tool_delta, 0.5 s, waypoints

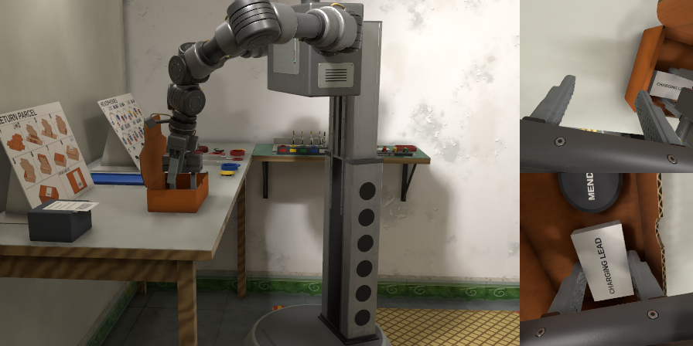R -224 423 1600, 0 100 1, 100 0 -7, 47. L -226 329 1457, -20 97 12, 6 -11 99, 70. Base. Camera 459, 0 22 98, 100 0 0

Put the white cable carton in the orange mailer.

R501500517500500500515 L499500500500500500500 B500500500
